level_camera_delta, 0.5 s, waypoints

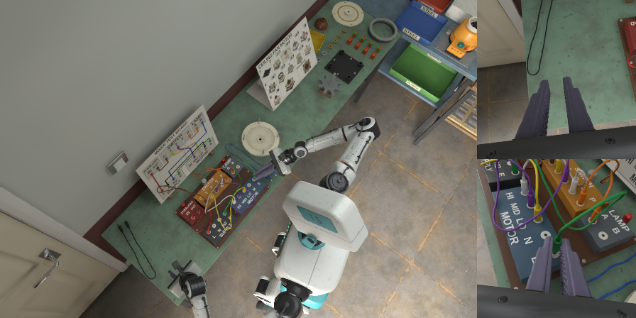R 168 1746 646, -72 64 -27, -35 0 94, 11. L -183 1614 191, -40 86 32, 63 0 78, 20. Base. Camera 1825, 4 92 39, 100 -5 0

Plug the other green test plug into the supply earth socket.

R500507500500500500489 L500499500500501499500 B500500500
